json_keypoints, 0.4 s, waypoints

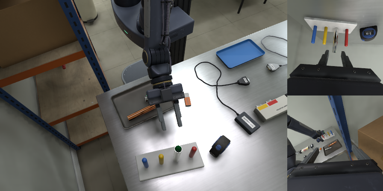R 320 103 347, 25 88 -40, 88 -38 -29, 110. L 287 656 152, 25 82 -51, -96 29 -1, 40. Camera 433 845 716, -18 -50 -85, -87 48 -9
{"right": {"points": [290.5, -3.4, 394.8, 263.2, 127.1, 365.5, 377.7, 77.9, 328.4]}, "left": {"points": [257.1, 557.9, 213.6, 258.6, 665.2, 152.0, 316.2, 647.6, 152.3]}}

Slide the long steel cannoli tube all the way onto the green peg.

{"right": {"points": [290.0, -3.8, 394.9, 262.8, 126.8, 365.7, 377.3, 77.6, 328.7]}, "left": {"points": [249.3, 532.3, 249.0, 250.6, 639.5, 187.1, 308.2, 622.0, 187.4]}}
